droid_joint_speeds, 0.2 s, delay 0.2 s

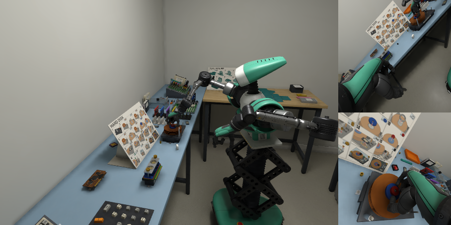R joints 121 30 -118 102 70 -80 108, 555 -124 89, 0 0 -100, 82 -57 0, 21, tips 17 22 107, 17 72 107, 7 43 74, -10 40 66, -21 39 60. L joints 81 121 -55 125 123 -67 -23, 331 399 221, -1 0 -100, -86 50 1, 38, tips 15 -10 125, 15 -83 126, 6 -43 74, -10 -40 66, -22 -39 59. Torso joints 235. Base. Camera 591 1297 762, -1 -93 -37, -100 2 -2

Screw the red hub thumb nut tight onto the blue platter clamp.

[0.00, 0.00, 0.00, 0.00, 0.00, 0.00, 0.00, 0.87, 0.000, 0.000, 0.000, -0.001, -0.018, 0.005, 0.000, 0.000, 0.000, 0.000, 0.000, 0.000, 0.000, 0.000, 0.000, 0.00, 0.00, 0.00, 0.00, 0.00, 0.00, 0.00, 0.60, 0.000, 0.000, 0.000, 0.000, 0.000, 0.000, 0.000, 0.000, 0.000, 0.000, 0.000, 0.000, 0.000, 0.000, 0.000, 0.000, 0.000, 0.000, 0.00]
